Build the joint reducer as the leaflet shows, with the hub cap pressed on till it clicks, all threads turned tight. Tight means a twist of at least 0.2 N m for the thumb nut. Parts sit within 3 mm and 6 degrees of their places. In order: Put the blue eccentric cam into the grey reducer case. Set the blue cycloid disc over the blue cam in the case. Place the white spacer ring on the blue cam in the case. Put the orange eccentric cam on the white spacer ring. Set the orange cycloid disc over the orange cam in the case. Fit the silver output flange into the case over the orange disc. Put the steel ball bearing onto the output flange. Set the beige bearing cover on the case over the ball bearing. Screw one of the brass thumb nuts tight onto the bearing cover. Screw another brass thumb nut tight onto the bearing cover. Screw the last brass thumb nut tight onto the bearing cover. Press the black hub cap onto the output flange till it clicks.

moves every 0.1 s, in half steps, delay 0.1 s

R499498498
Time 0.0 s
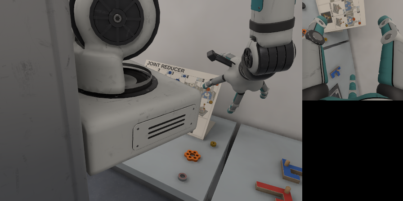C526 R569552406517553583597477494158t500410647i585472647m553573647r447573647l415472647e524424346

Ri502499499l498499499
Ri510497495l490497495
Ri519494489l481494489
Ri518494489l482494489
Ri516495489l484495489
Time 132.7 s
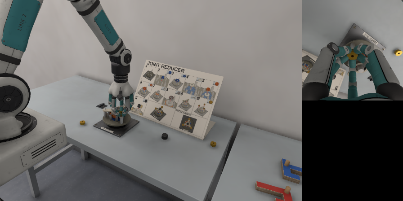C526 R474615462500600499460501591020t500482646i517494646m511514646r490514646l483495646e431477407

R500498497500604500500
R500498497500606500500
R499498498500606500500
R499498498500604500500
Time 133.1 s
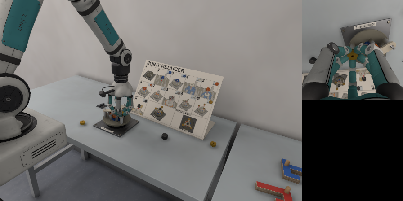C526 R474615462500600499528501596020t500482646i517494646m511514646r490514646l483495646e432477407

R500498497500604500500
R500498497502604499500
R499498498502604499500
R499498498500604500500
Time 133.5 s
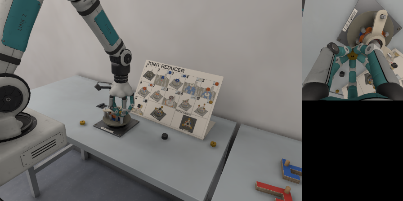C526 R474615462500600500588500548020t500482646i517495646m511514646r489514646l483495646e432477407

R500498497501604502500t500511494l518503489
R500498497500606500500
R499498498500606500500
R499498498500604500500
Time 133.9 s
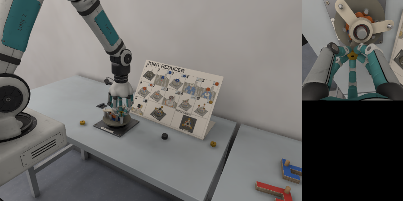C526 R474615461500600500592500461020t500482646i517495646m511514646r489514646l483495646e432478407

R500498497500604500500
R499498498500604500500
R499498498502604499500
R499498498502604499500
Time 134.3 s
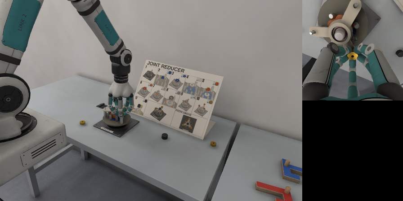C526 R474615461500600500537500407020t500482646i517495646m511514646r490514646l483495646e432477407

R499498498500604500500
R499498498500604500500t500509495i486506491m490488491r509489492l515502492
R499498498500588500500t500504498i494502497m496495497r504495497l507501497
R499498498500566500500t500499500i500500501m500500501r499500500l499500500
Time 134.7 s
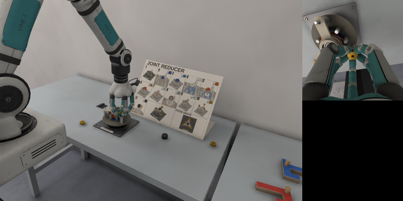C526 R474615461500600500474500403021t500482646i517494646m511515646r490515646l483495646e432477407

R500496497500538500500i501500500m500501500r499500500
R500496497500510500500r499501500
R500494497500480500500t500499500m500501499l500499500
R499490498500456500500t500498499i502500499m501502499r499502499l498499499
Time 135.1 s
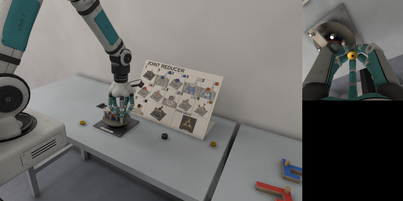C526 R474615461500600500464500407024t500480646i519494647m512516647r489516646l481494646e431477406

R499490498501430502500t500496499i504499499m503503499r498503499l496498499
R500496497501408502500m502502500r498503500
R502498499502398499500t500499500l498499500
R502498499502396499500t500499501m501502501r499501501l499500501
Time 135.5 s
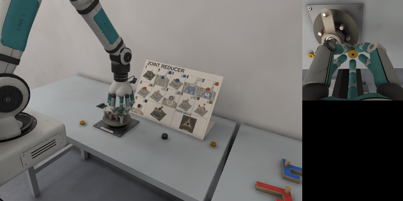C526 R474614462500600500537500407031t500476645i523493646m514519646r487519646l478493645e431477406

R500498497500396500500i501499501r499501501l499500501
R500500497500396500500
R500500497500396500500m500501500
R500498497500396500500r499501500
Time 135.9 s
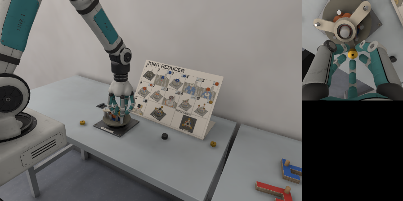C526 R474614462500600500588500452033t500476646i524492647m515520647r486519647l477493646e431477406

R500498497500396500500
R500498497500396500500t500499500
R499498498500396500500
R499498498500396500500
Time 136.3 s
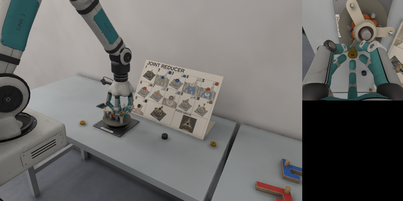C526 R474614461500600500596500528034t500475646i524492647m515520647r485520646l477493646e431477406

R500498497500396500500
R500498497500396500500
R500498497500396500500
R500500497500396500500
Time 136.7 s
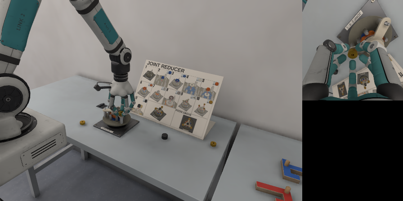C526 R474614461500600500547500588035t500475646i524492647m515520647r485520646l477493646e431477406

R502500499500398500500
R500498500500398500500
R499498498500396500500
R500498497500396500500
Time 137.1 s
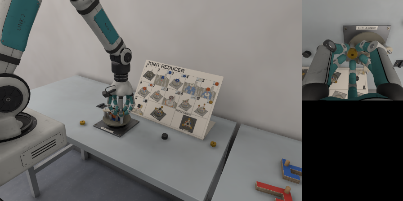C526 R474614462500600500471500596035t500475646i524492647m515520647r485520646l477493646e431477406

R500498497500396500500
R500498497500396500500
R500498497502396499500
R500498497502396499500
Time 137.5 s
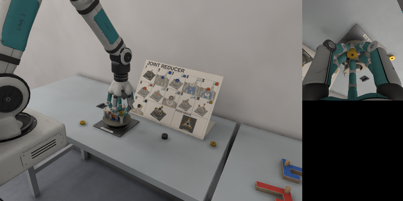C526 R474614461500600500407500538035t500475646i524492647m515520647r485520646l477493646e431477406

R500498497500396500500
R499502498500396500500
R500506500500396500500
R500506497500406500500t500503500i496501500m498497500r502497500l503501500
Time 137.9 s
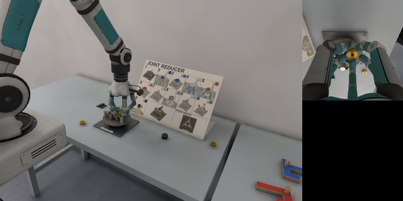C526 R474615462500600500408500461035t500475646i524492647m515520647r485520646l477493646e431477406

R500502497500426500500t500506500i495502500m497496500r504495500l504501500
R500500497500454500500t500509500i495502500m497496500r506492500l504501500
R500500497500480500500t500505500i495502500m497495500r503496500l504501500
Rt500501500i495502500m497495500r503496500l504501500
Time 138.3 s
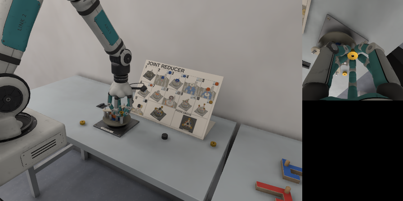C526 R474615462500600500423500436023t500481647i519494647m512516647r489515647l481494646e432477407

Rt500499499i499500499m500499499r500499499l505501500
Rt500504498i495502497m497496497r504495497l504501498
R499500498502514499500t500510496i489504493m493491494r508490493l510503494
R500498497502536499500t500513494i483506491m490487491r511486491l514505491
R500498497500560500500t500510495i486505493m492489493r508489493l511503493
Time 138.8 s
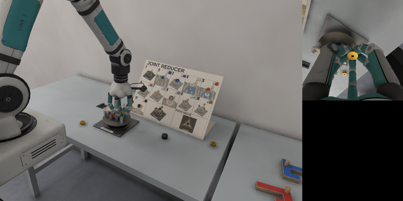C526 R474615461501600500416501446020t500482647i517494646m511515646r490514647l483495646e431477407

R500498497500586500500i487505493
R500498497500600500500t500510495m492489493r508488492l512502493
R500498497500604500500t500511494i485506491m491488492r509486491l514503492
R500498497500604500500t500513493i483507489m489486490r511484489l517504490
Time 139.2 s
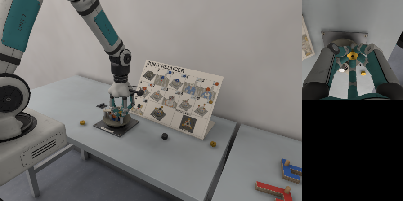C526 R474615461500600500400500504020t500482646i517494647m511515646r490514647l483495646e432477407

R500498497500604500500
R500496497500604500500i483507490l517503491
R500496497500606500500
R500498497502606499500
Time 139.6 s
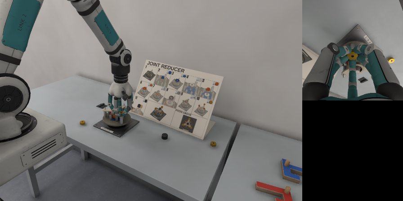C526 R474615461500600499441501581020t500482646i517494646m510515646r490514647l483495646e432478407

R500498497502604499500
R499496498500604500500
R500496497501604502500
R500498497501604502500
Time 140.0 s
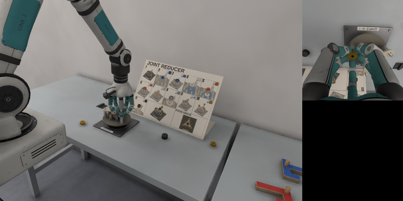C526 R474615462500600500516500599020t500482646i517494646m510515646r490514647l483495646e432477407

R500496497500604500500
R499496498500606500500
R499496498500606500500m491485490l517503490
R500496497500604500500
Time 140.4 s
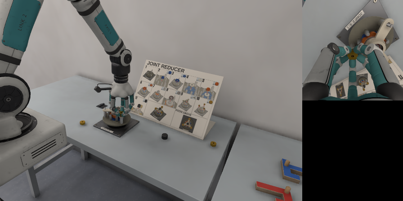C526 R474615462500600500576500565020t500482646i517494646m510515646r489514647l483495646e432478407

R499496498500604500500
R499496498500604500500
R499496498500604500500
R499496498502604499500
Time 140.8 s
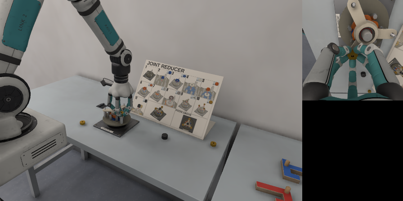C526 R474615461500600499600500492020t500482646i517494646m511514646r490514647l483495646e432478407

R499496498502606499500
R499496498500606500500
R499496498500604500500
R499496498500604500500
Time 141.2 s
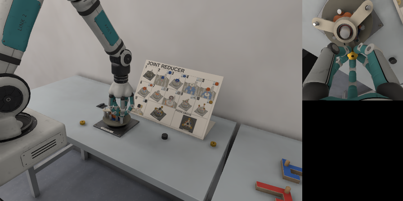C526 R474615461500600500564500423020t500482646i517494646m511514646r490514647l483495646e432478407

R499496498502604499500
R499496498502604499500
R499496498500598500500t500509496i489505494m493490494r507489494l511502494
R499496498500580500500t500502499i497501499m498498499r502497499l503500499
